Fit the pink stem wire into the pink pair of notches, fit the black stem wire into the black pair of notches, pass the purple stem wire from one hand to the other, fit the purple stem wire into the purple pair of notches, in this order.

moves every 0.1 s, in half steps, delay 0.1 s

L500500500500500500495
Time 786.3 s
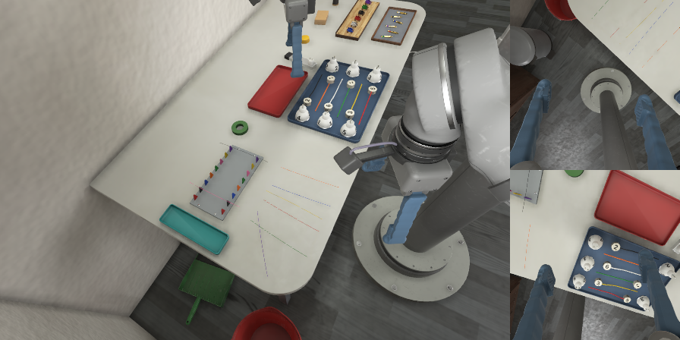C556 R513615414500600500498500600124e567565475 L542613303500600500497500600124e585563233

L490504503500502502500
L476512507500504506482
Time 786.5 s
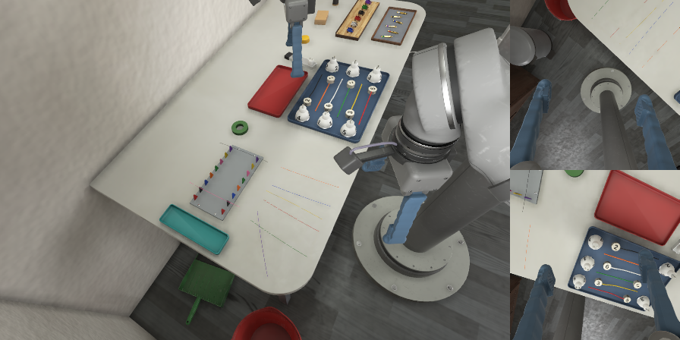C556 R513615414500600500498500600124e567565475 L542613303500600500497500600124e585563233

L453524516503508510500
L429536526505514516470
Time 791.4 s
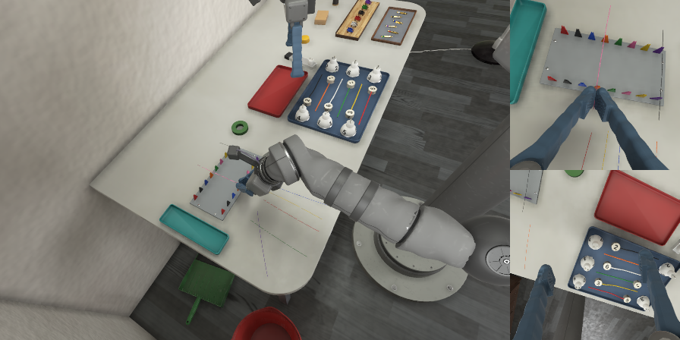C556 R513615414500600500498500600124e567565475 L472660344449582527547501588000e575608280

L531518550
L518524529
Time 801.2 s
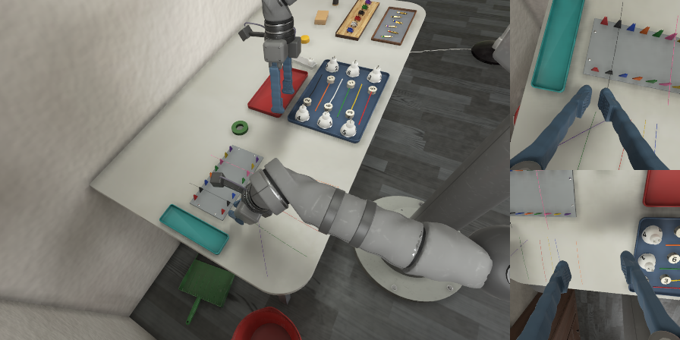C556 R502627384500598481539517591068e556573459 L469658321457588521544500590013e573601273

R453550372474552499500e476552431 L541508404480474469500
R453550372474552499487 L541508402480474467487
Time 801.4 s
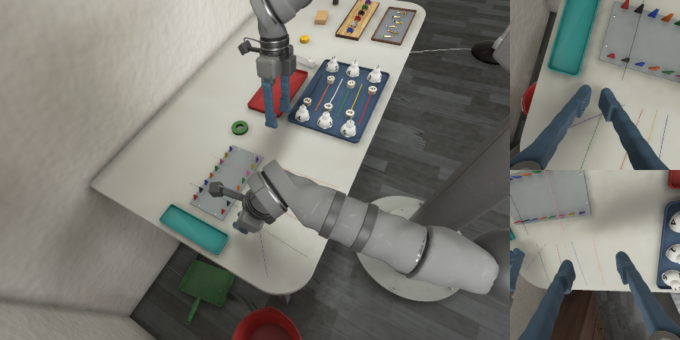C556 R498631373498597475552523582055e553576453 L472659313464592513538502593013e572599271

R453550372476552499500 L543508406480476467500
R451548372474552499487 L543508408480476467500
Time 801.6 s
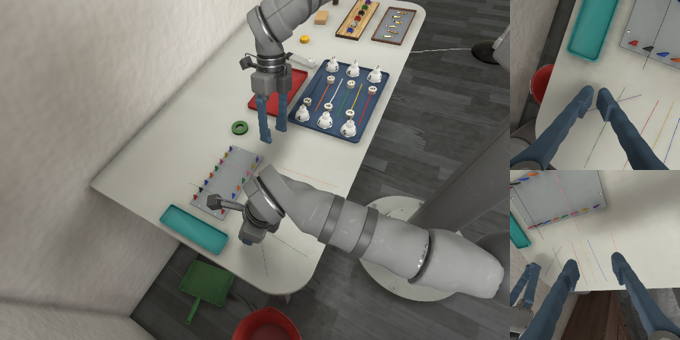C556 R495635362495595468564527572042e551580447 L476659305472596505531504595000e572597270

R451548372474552499500 L541508412480476471500
R451550374474552499488 L538510416481476473500
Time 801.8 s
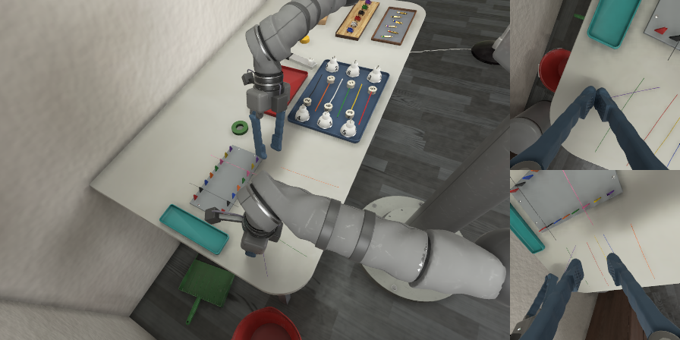C556 R491639352491593463574531560029e549584440 L479660297481598498524506597000e571595271

R454548378476550499500 L530516430485480477500
R458550388478546499497 L523522449489486483500
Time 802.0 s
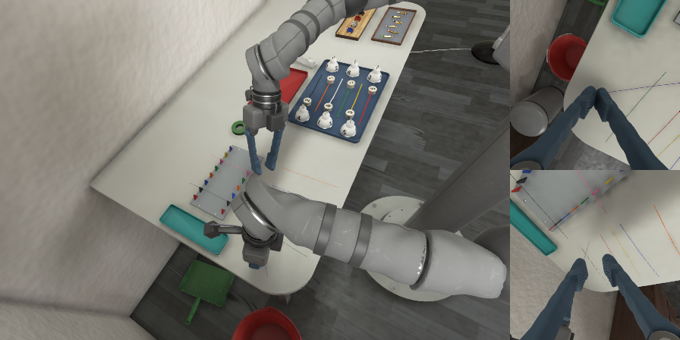C556 R487643341486590459582534545017e548588433 L483661289489599492518510598000e570594271

R467550414482536499500 L516530469493492488500
R479554441488524501500 L509534482
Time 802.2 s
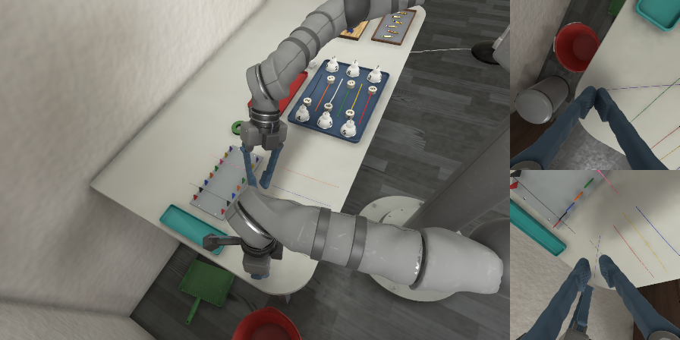C556 R483648331481587455588536532014e548591425 L485662284495599488514512598000e569592273

R486550469492514502500 L504532492496498496500
R493544484 L502526496498498498500
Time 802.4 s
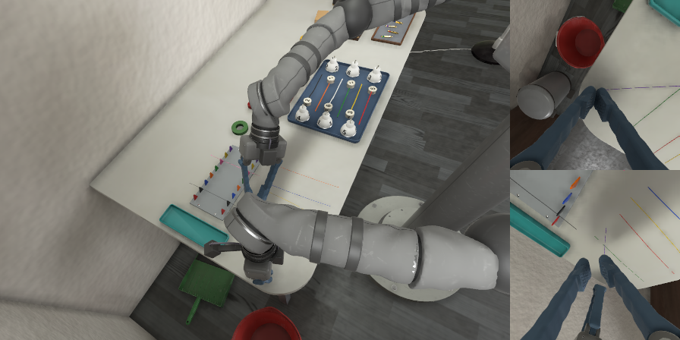C556 R481652325478586454591536523014e548594420 L486665283498599487513513598000e569592275

R496528494
hold
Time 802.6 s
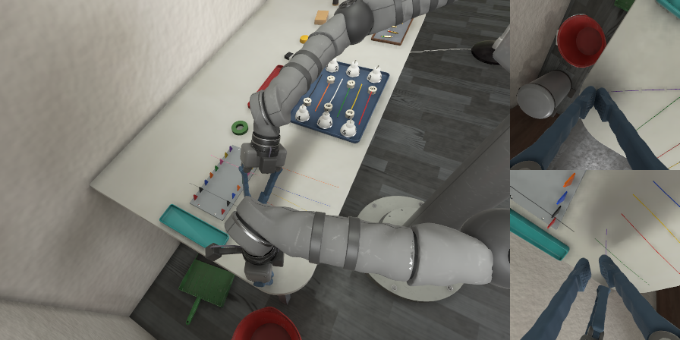C556 R480656323476585453591537520014e549596418 L486668282499599486513514598000e568593277

hold
L500502500
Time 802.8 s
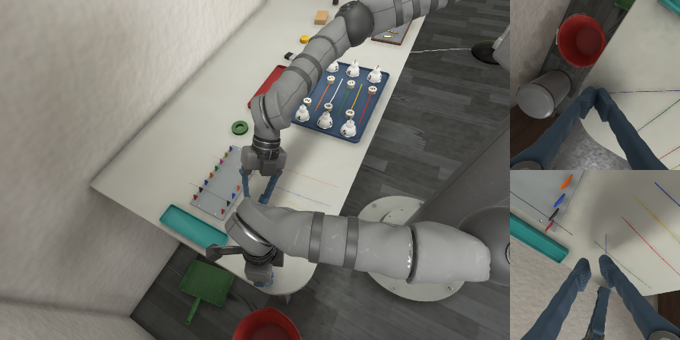C556 R480658323476585453591537519014e549597418 L486668282499599486512514598000e568593277

hold
hold
L500506506
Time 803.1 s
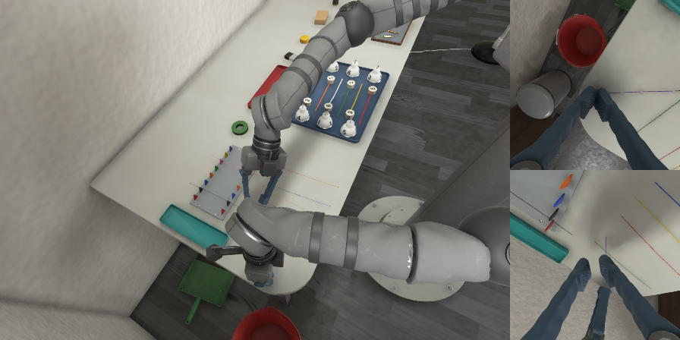C556 R480658323475585453591537519014e549597418 L486669282499599486512514598000e568593277

L501512510
L502522502
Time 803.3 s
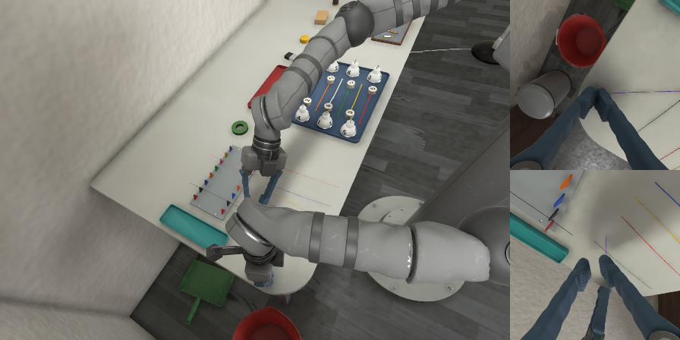C556 R480658323475585453591537519014e549597418 L486670283499599486512514598000e568593278

L503528488
L505522486
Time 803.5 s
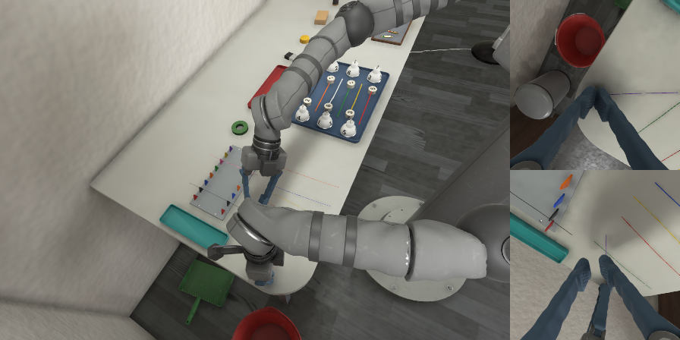C556 R480658323475585453591537519014e549597418 L486671283499599486512514598000e568593278

L503514490
hold
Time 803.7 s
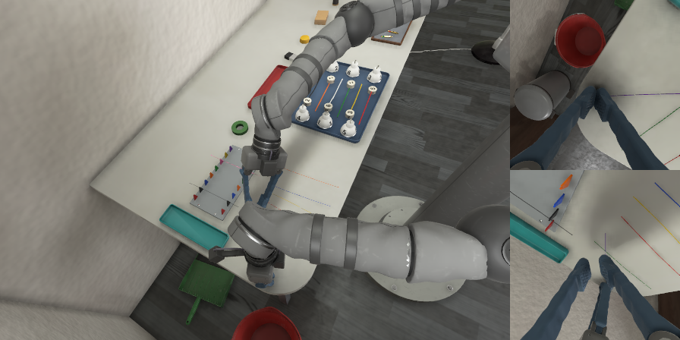C556 R480658323475585453591537519014e549597418 L486672282498599487512513598000e569594278

R500500500 L504512492
hold
hold
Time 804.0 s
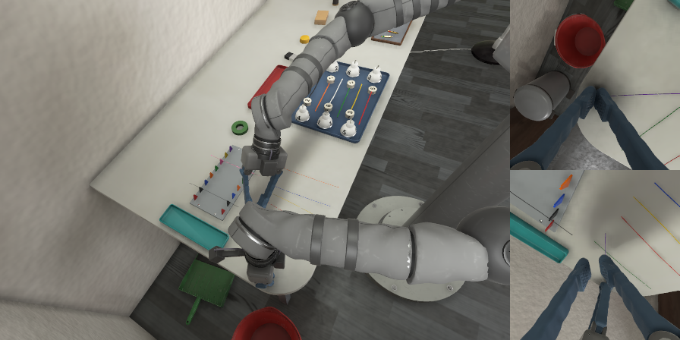C556 R480658323475585453591537519014e549597418 L486672282498599487512513598000e569594278

L502502492498500500500
L502490494
L500482496
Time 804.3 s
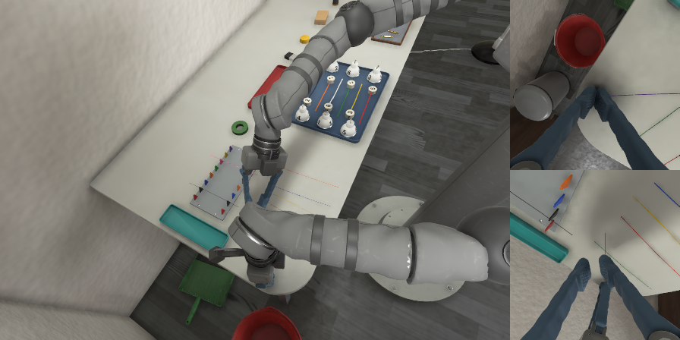C556 R480658323475585453591537519014e549597418 L486672282498599487513513598000e569594277

L496478504
R500500500 L496482506
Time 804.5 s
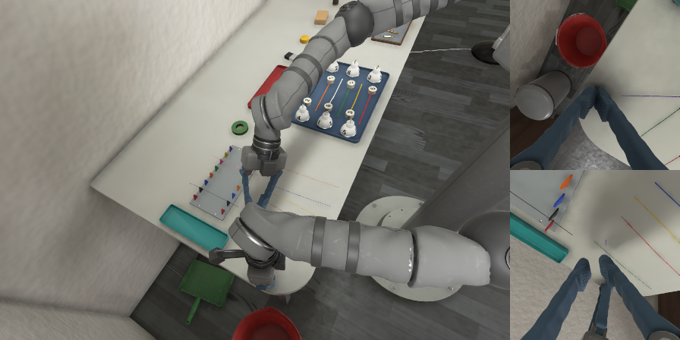C556 R480658323475585453591537519014e549597418 L487671281498599486512514598000e569594276

hold
hold
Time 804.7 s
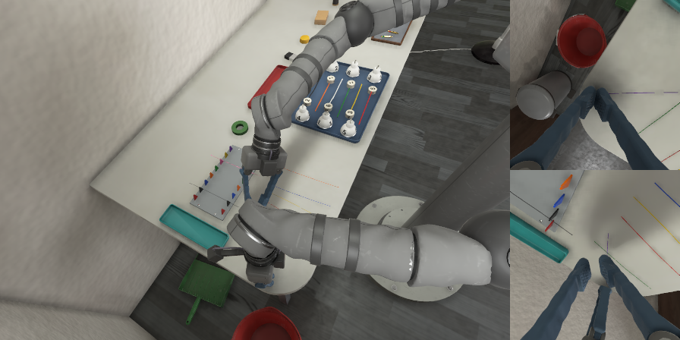C556 R480658323475585453591537519014e549597418 L486669282498599486513514598000e569594276

hold
hold
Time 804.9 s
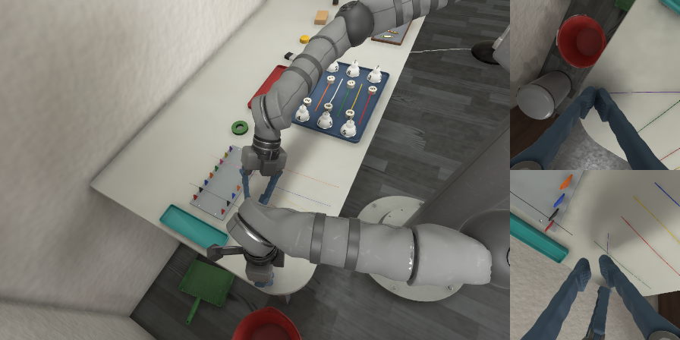C556 R480658323475585453591537519014e549597418 L486669282498599486513514598000e569594276

L500504504
L500510506
L502522498
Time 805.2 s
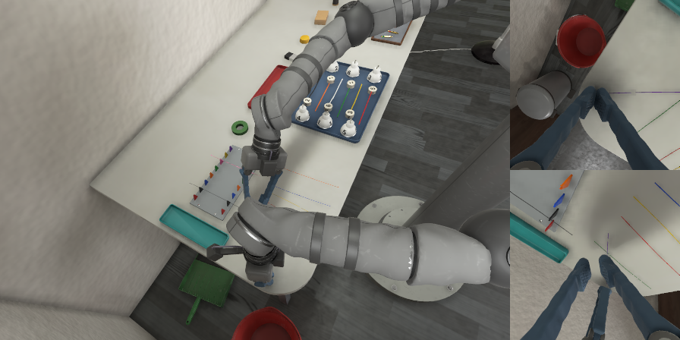C556 R480658323475585453591537519014e549597418 L486669282498599486513514598000e569594276

L503528486
L505524484
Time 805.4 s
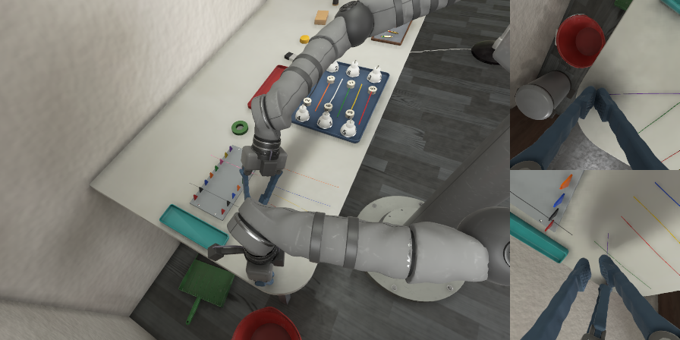C556 R480658323475585453591537519014e549597418 L486671282498599486512514598000e569594277

L503514490
hold
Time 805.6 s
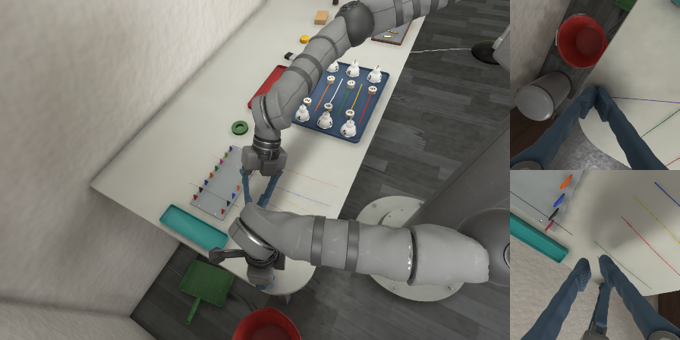C556 R480658323475585453591537519014e549597418 L486672281498599486513514598000e569595277

hold
hold
R502500494502496498500
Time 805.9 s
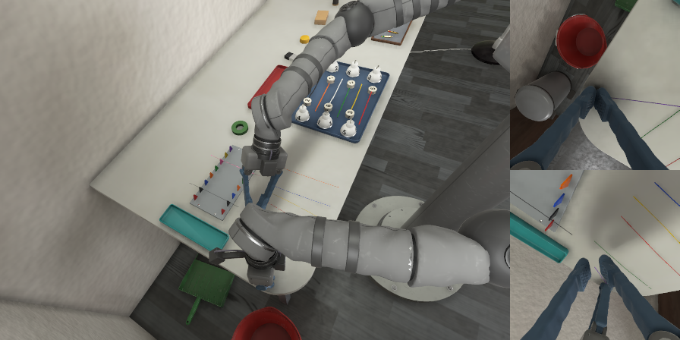C556 R480658323475585453591537519014e549597418 L486672281498599486513514598000e569595277

R503500488502492496500
R505498484502488496500
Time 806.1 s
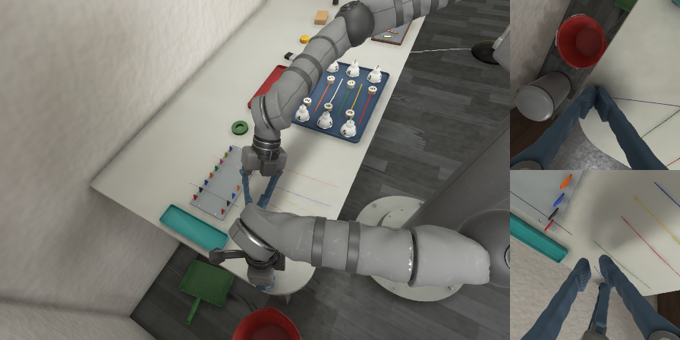C556 R480658323476585453591537521014e549597418 L486672281498599486513514598000e569595277

R505498486502490498500
R503498490
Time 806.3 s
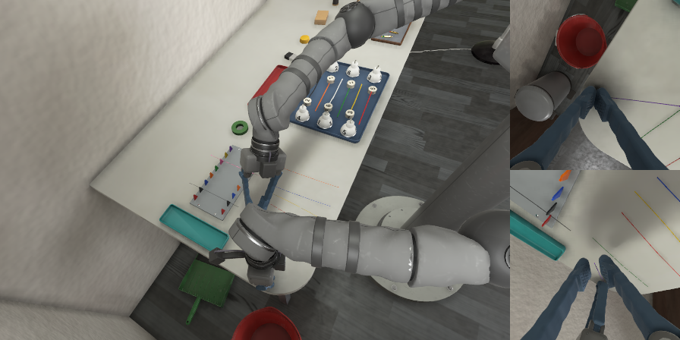C556 R481658321479585452590536524014e549597416 L486672281498599486513514598000e569595277

R502500494502496500500
hold
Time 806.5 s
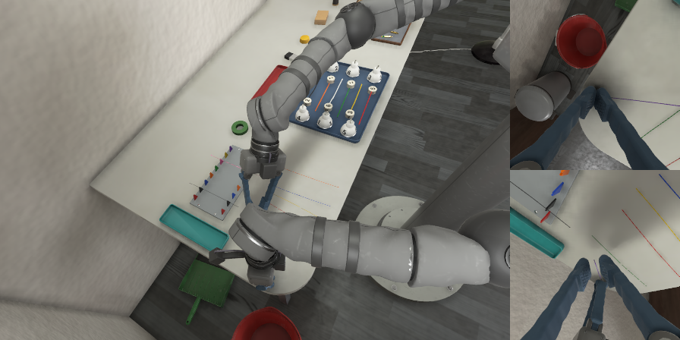C556 R481657320480586452590535526014e549596415 L486672281498599486513514598000e569595277

hold
hold
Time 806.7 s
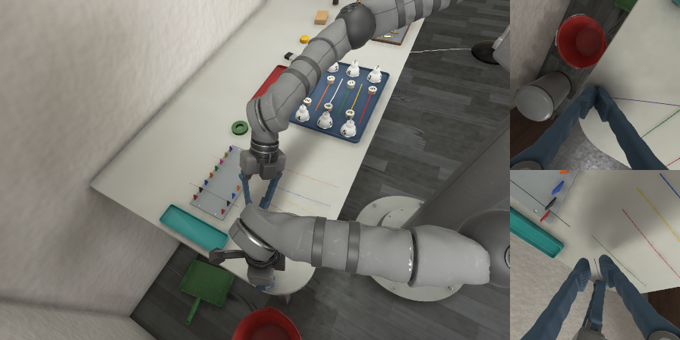C556 R481657320480586453590535526014e549596414 L486672281498599486513514598000e569595277

R496508502500502500500
R494514504500502500486
R496514504
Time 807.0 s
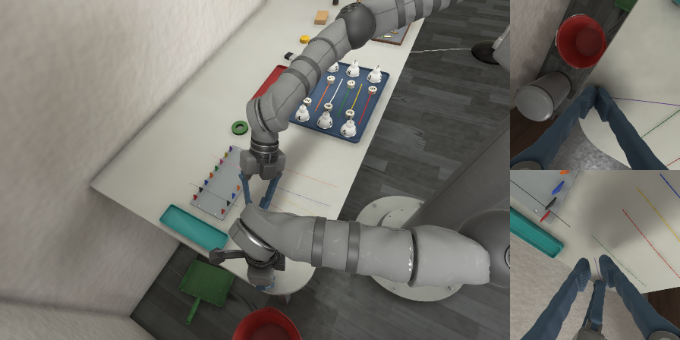C556 R481658320480586453590535526014e549596414 L486672281498599486513514598000e569595277

hold
hold
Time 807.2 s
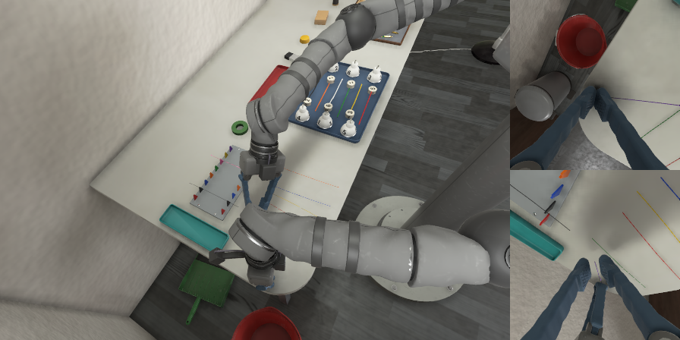C556 R481659321480586453590535526014e549597414 L486672281498599486513514598000e569595277

hold
hold
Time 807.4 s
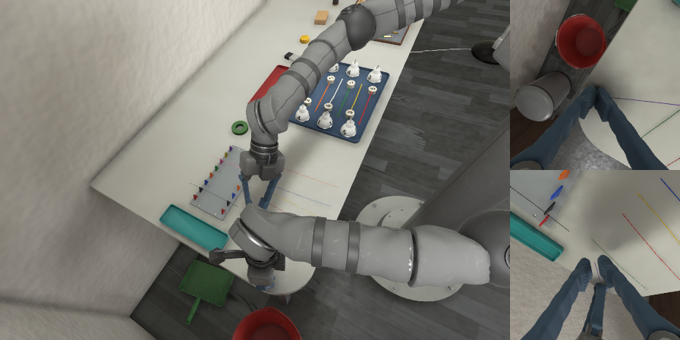C556 R481659321480586453590535526000e549597414 L486672281498599486513514598000e569595277

hold
hold
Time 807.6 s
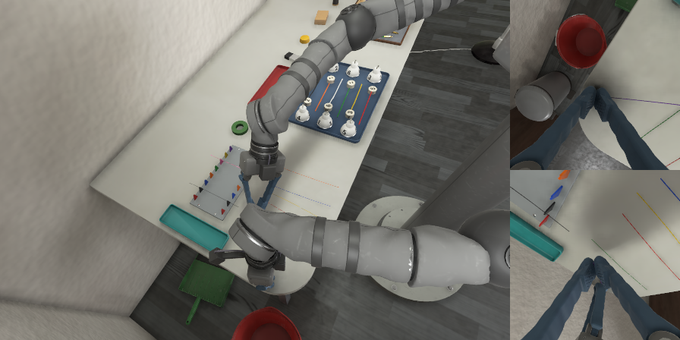C556 R481659321480586453590535526000e549597414 L486672281498599486513514598000e569595277

L503492490
R498498500 L505474488500500500500e504492468
R500486500 L514450495504508506500
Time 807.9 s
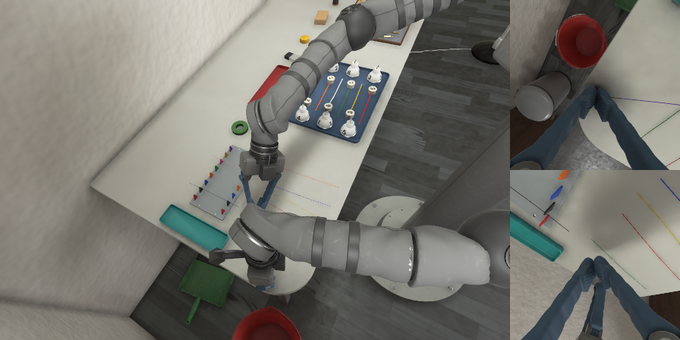C556 R481659321480586453590535526000e549597414 L487672281498599486513514598000e569595276

R500472500 L523430511511516511510
R502464508494490504500 L540430530517528519508
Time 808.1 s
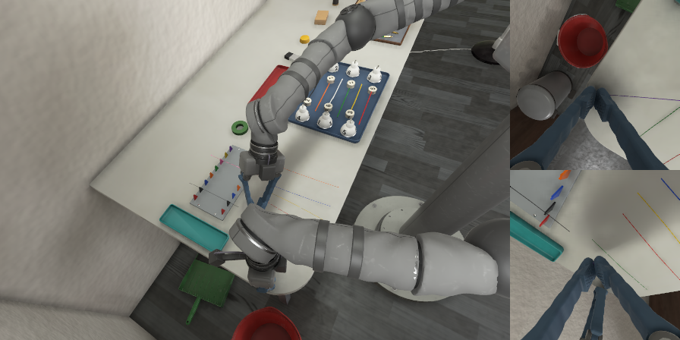C556 R480659321480586453590535526000e549597414 L487668280497599487513514598000e570594271

R505464518486480507500 L555436551523538525500
R510466532479466513500 L566440569528546531509
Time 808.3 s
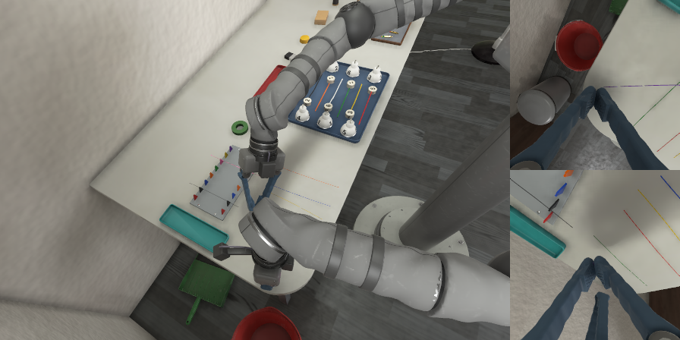C556 R481656321480585452589536526000e549596415 L490662282491599491519511598000e575596261

R514472545471452518500 L576438582532554534500
R517474553465442520500 L583432590534558538500
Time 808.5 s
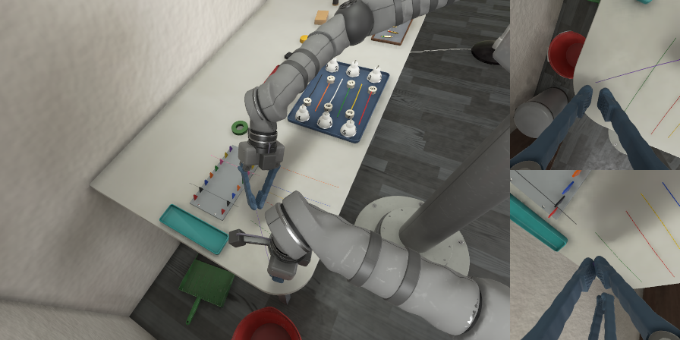C556 R481653323481582446586540532000e549597420 L494657287482598500531506595010e581600251

R519476559461438522500 L587428594534560540500
R519478557461440522500 L581434592534558538504
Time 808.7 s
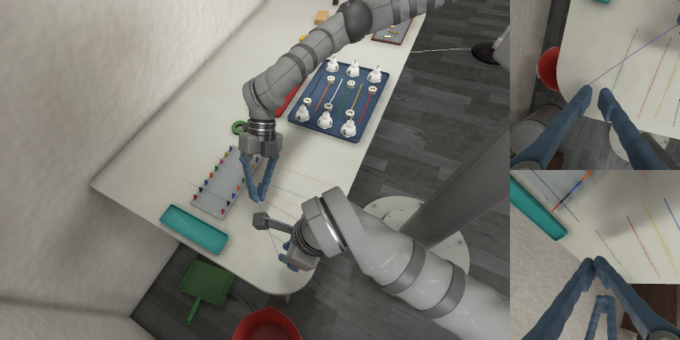C556 R483651328486576436577548541000e552600427 L501652294472595512545502589010e589603242

R517482551465448520500 L564452581530550530500
R514484541471456518500 L543474564523536523500
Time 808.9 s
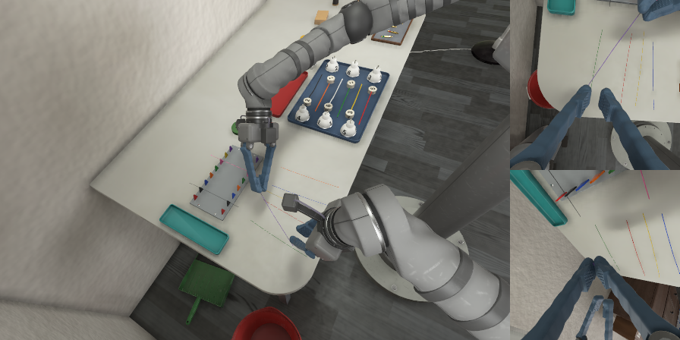C556 R484649333494568427566558548000e554604432 L508646302464590526559501580014e597606236

R510488532479468513500 L518496545515522513500
R507492522486478509500 L503510528
